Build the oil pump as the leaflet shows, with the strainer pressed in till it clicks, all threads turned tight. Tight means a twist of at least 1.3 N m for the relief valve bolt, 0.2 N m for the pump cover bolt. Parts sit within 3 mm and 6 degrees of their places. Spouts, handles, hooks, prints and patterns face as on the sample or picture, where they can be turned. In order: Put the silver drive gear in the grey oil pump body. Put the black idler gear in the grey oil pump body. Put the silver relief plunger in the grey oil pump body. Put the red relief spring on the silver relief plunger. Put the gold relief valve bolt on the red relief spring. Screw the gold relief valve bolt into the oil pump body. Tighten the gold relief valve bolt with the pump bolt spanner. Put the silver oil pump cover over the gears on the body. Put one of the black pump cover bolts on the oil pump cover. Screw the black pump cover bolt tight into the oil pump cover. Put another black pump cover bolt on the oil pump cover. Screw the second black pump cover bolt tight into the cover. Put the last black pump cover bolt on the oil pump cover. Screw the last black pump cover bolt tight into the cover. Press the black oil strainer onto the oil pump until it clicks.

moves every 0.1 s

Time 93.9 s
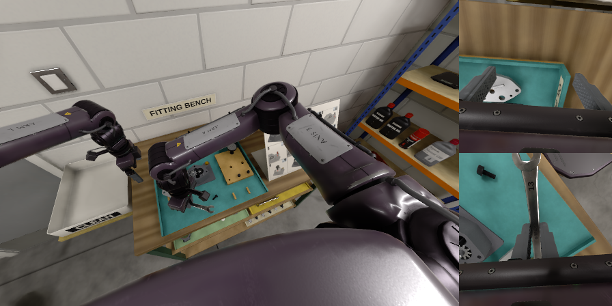C552 R463651301500600500476500403012e528553321 L405643335501600500461500592110e391545267

R517500521500533500500
R518499520500533500500e519499506
R517499520501534500500e515494505
R517499521501534500500e516497503 Le503500503
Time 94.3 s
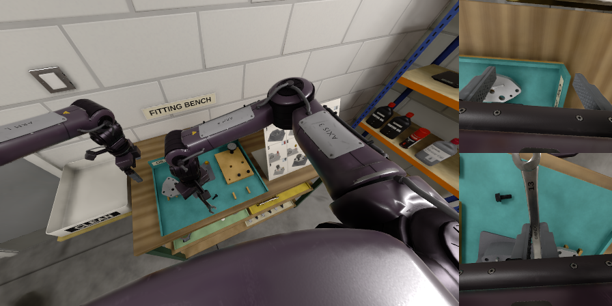C553 R471650312500600501426500433012e536552324 L405642335501600500461500592110e391544267

R517499521500533500500
R517499521500533500500
R518501521500534500500 L503501499
R517499521500534500500e516500502 L510500500
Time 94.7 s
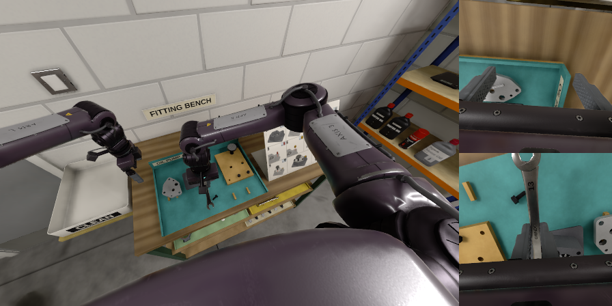C552 R478651322500600500402500479012e545556326 L406643335501600500461500592110e391545267

R517499521500533500500e512495502 L519501499
R517498521500533500500e514497501 L529503499
R517499521500534500500e516503500 L538505500
R517500521500534500500e513505500 L546506500
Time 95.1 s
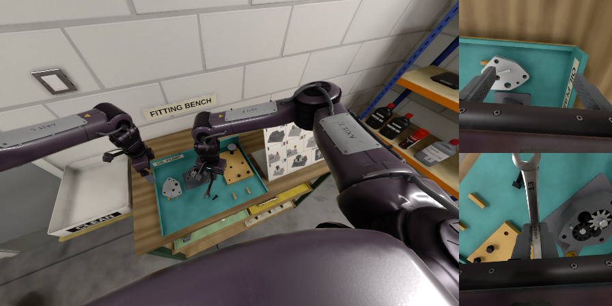C552 R485652332500600500405500531012e553555326 L420646335500600500461500592110e394546270

R518500520500533500500 L550507500
R517498521500533500500 L550507500
R517499521500533500500e509500500 L549506500
R517500521500534500500e507495500 L542506499
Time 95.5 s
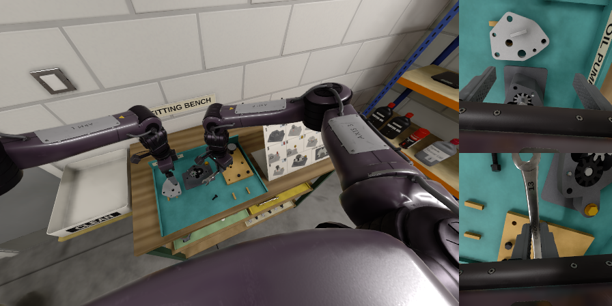C553 R491651340500600500428500570012e558556326 L439648336500600500461500592110e402549278

R516499520500534500500e506498500 L534505499
R516498521501533500500 L523503500
R515499520500532500500 L514502499
R513499517500528500500 L506500499
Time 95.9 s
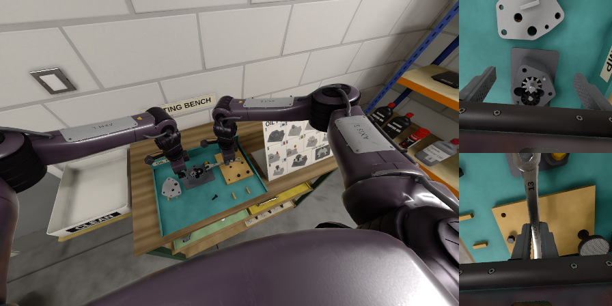C553 R498651351500600500478500598012e563556326 L450650336500600500461500592110e408551282

R511501513500523500500
R507502509500516500500
R504501505501509500500
R502500501501504500500
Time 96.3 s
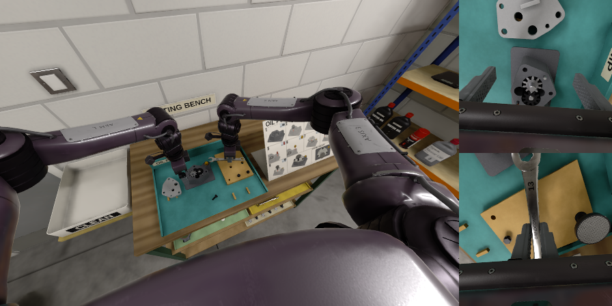C553 R501652355500600500498500600012e564558325 L450650336500600500461500592110e408551282

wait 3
L500499499
R499499498
L499499498
R499499498
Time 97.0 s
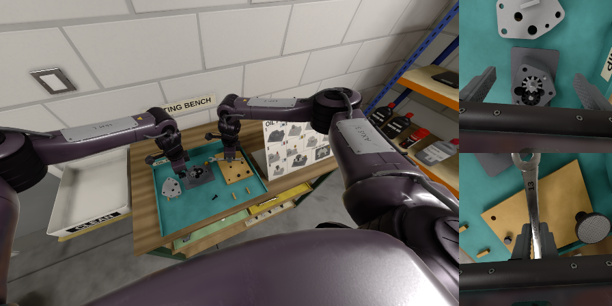C553 R501652355500600500499500600012e564558325 L450650336500600500461500592110e408551282

hold
hold
hold
R500501498 L500508499
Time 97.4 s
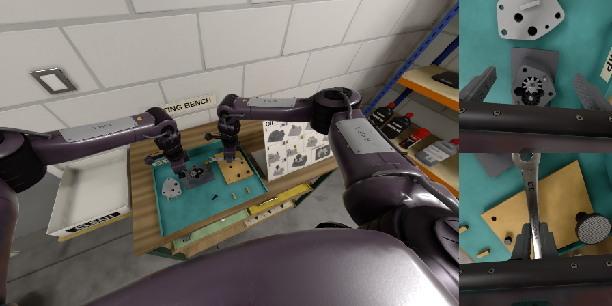C553 R501652355500600500499500600012e564558325 L450650336500600500461500592110e408551282

R499503498 L500519498
R499506499 L500528498500499500500
R499508499 L500531499e511517506
R499507498 L501528499e511514505
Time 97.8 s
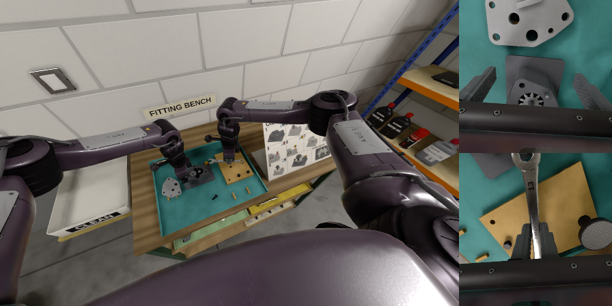C553 R501655355500600500499500600012e564560325 L450663336500600500460500592110e411557283

R499503498500501500500 L501522498
L500514498
L500507498
hold
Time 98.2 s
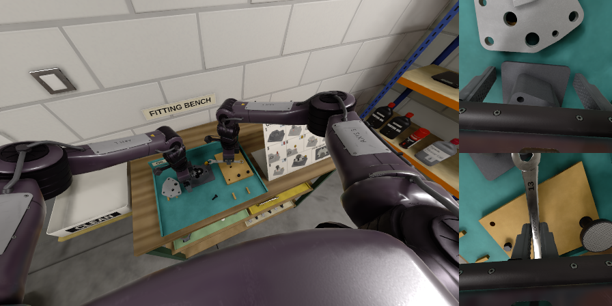C553 R500656355500600500500500600012e563560325 L450669336500600500460500592110e412561283

L500500499
L500499499500500500460
L500499499500500500460
L500499499500500500460
L500499499500500500460
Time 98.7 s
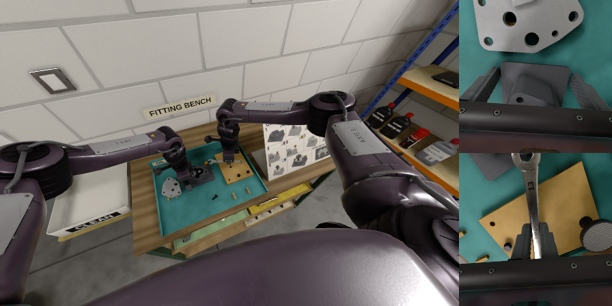C553 R500656355500600500500500600012e563560325 L450669336500600500460500592096e412561284

L500499499500500500460
L500499499500500500490
L500499499500500500490
L500499499500500500490
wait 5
R498499498
R496499497
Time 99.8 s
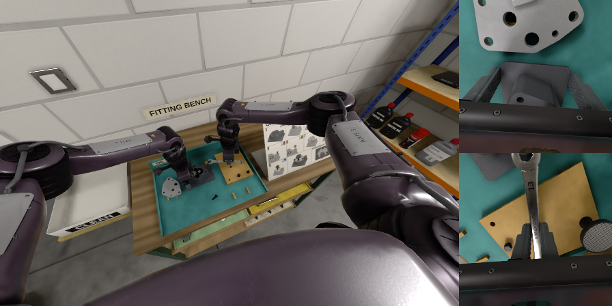C553 R500656355500600500500500600012e563560325 L450669336500600500460500592096e413561284

R495499497
R495499498
R495499498
R496499497 L500499499
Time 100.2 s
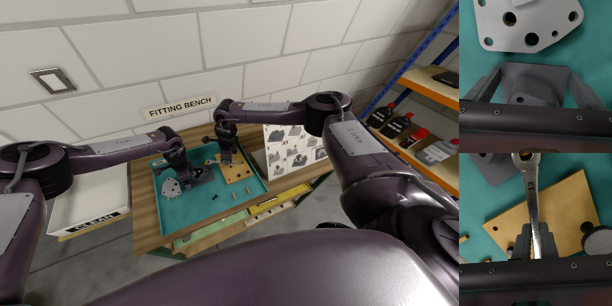C553 R498656354500600500500500600012e561561325 L450669336500600500460500592096e413561284

R496499497500500500500
R496499498
R497499498
R498499498
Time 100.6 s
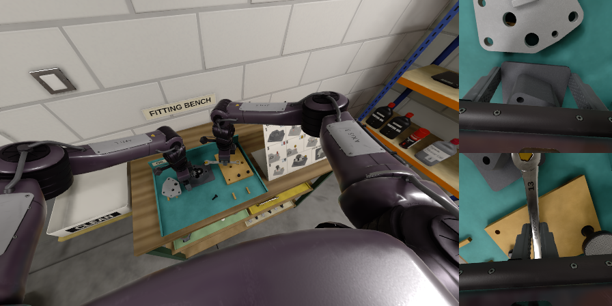C553 R496656353500600500500500600012e559561325 L450669336500600500460500592096e413561284

hold
hold
R499499496500504500500
R499499492500508500500
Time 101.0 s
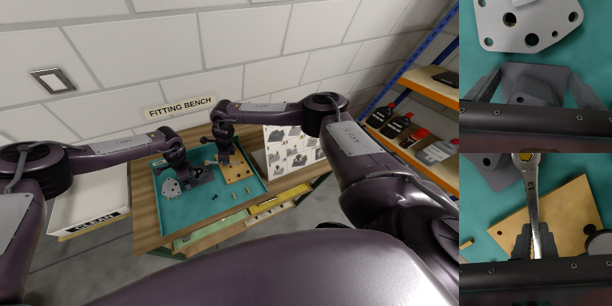C553 R496656353500600500503500600012e559561325 L450669336500600500460500592096e412561284

R499499491500509500500
R498499491500510500500
R498499491500510501500
R498499491500510501500
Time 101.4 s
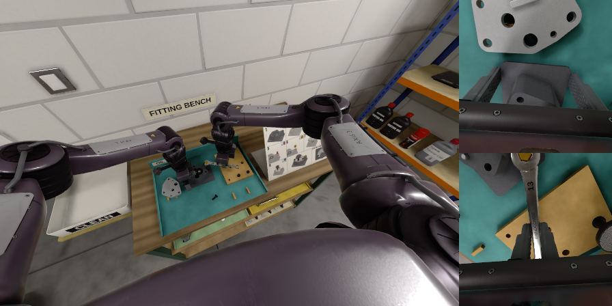C553 R496656350500600500515500599012e561562325 L450669336500600500461500592096e413561284

R497498490499511500500
R497498490499512500500e497499500
R496499490500512501500e496495501
R495499491500512501500e496494501
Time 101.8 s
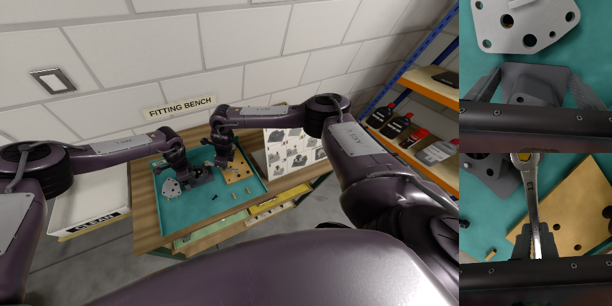C553 R495656346500600501529499596012e561562325 L450669336500600500462500593096e413561284

R495498491499512501500e495498501 L501499498501497500500
R495498491499512500500
R494499491500513500500 L502499499
R493499491500513501500
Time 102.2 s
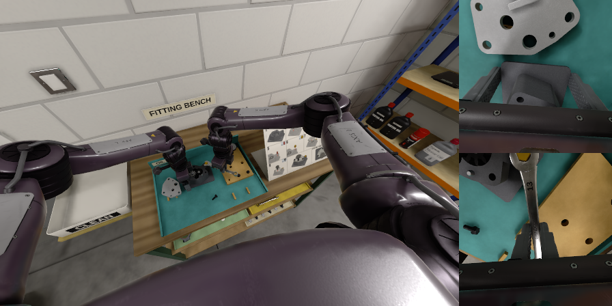C553 R494656343501600500543499590012e560561325 L450669336500600500463500593096e413561284

R493499491500513501500
R493499491500513501500e495501500
R493499493500511501500e493496501
R493499495499510501500e493496501
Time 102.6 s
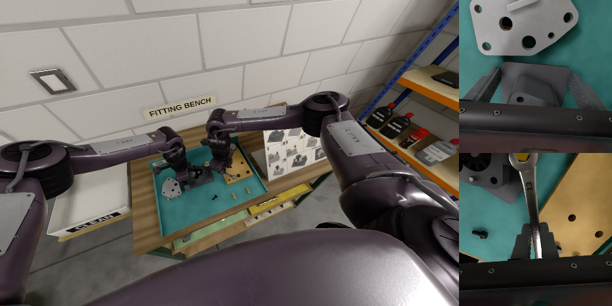C553 R493656341501600501552499586012e559561325 L449669336499600499465500594096e413561284

R493499496e496499500
hold
hold
hold
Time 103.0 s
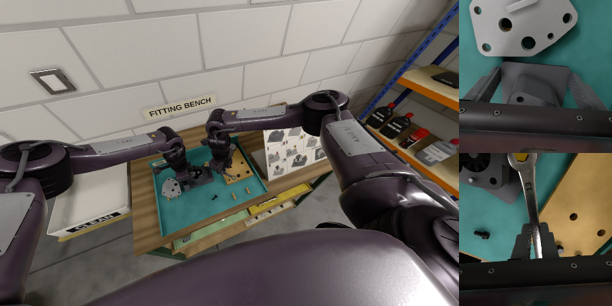C553 R493656340501600500553500585012e559560325 L449669336499600499465500594096e413561284

R497498503500499502500
R499498508500492502500
R501498509500490501500
R502498508501491501500
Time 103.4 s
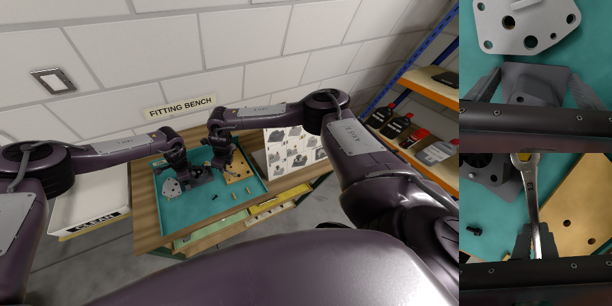C553 R494656343501600499543500590012e559559326 L450669336499600499462500592096e413561284

R503498504501495501500
R504499500
R507499499
R510499498500500500500 L502499499501499499514
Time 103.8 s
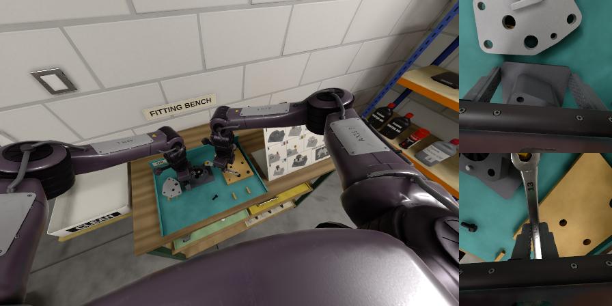C553 R496656344500600500538500592012e561559326 L450669336499600500461500592096e414561284

R512499498
R512498498
R507490497500498500500
R500483495500493500500
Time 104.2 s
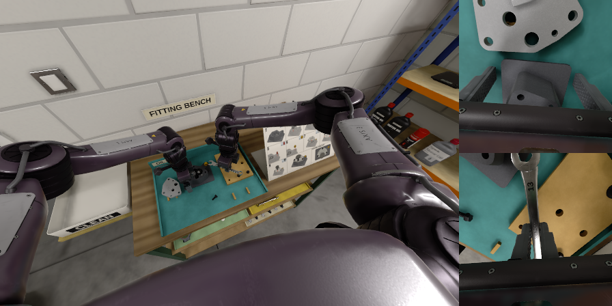C553 R499653343500600500536500593012e565558325 L450669336500600500461500592110e413561284

R493487491500484500500 L500499499
R489493487500475500500e487491503
R487497484500469500500
R485498482500466500500 L499497499
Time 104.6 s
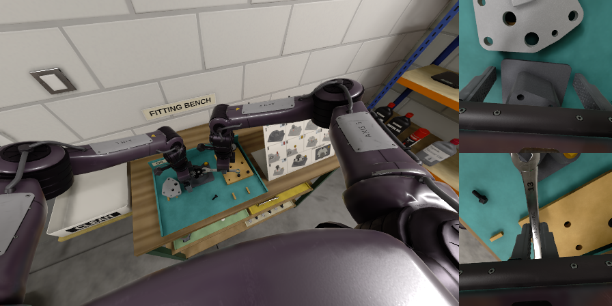C553 R495651339500600500502501600012e563554326 L450669336500600500460500592110e413561284

R485499482501466500500 L500489498
R486499482501466500500 L499481498500501500460
R486499481500465500500 L496473499500509500460
R486499482500464500500e483493501 L493470499500519500460
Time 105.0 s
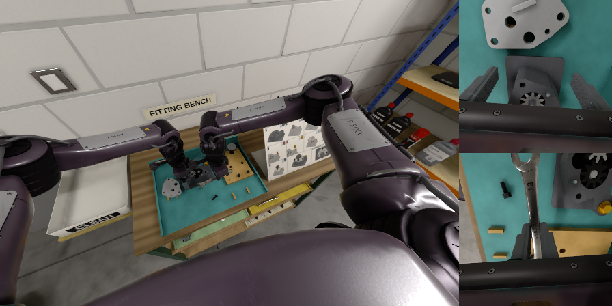C553 R488651330500600500445500583012e556552326 L449659336500600500470500595097e410556283

R486499482500465500500e481490500 L489474500500527500460
R485499482500465500500 L488480500500532500460
R485500482500465501500 L487483501501534500460
R486499483500465500500 L487484500501535500460
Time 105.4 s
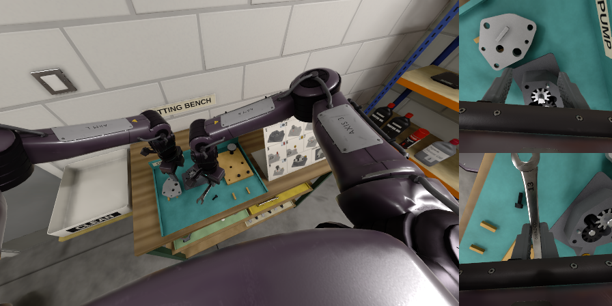C553 R482651323500600500409500542012e549549326 L443651337501600501519499598057e407548281

R486499482500465500500 L487483500500535500460e500481498
R486499482500465500500 L487483500500534500473
R487499482500465500500 L489485500500530500500
R486499482500465501500e480490495 L492488500500524500500
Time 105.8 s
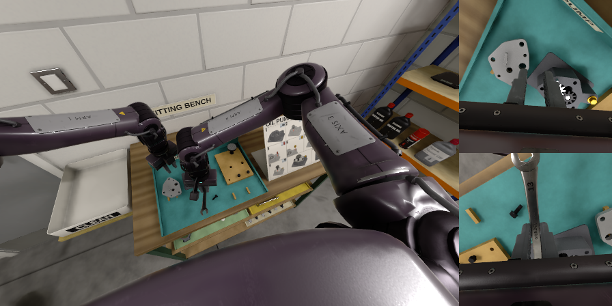C552 R476651316500600500400500495012e540546325 L439645337501600501559499581023e405539279

R486499482500465501500 L495492500500517500500
R486498483500465500500 L497495499500510500500
R486499483500465500500 L499497499500504500500
R486499483500465500500
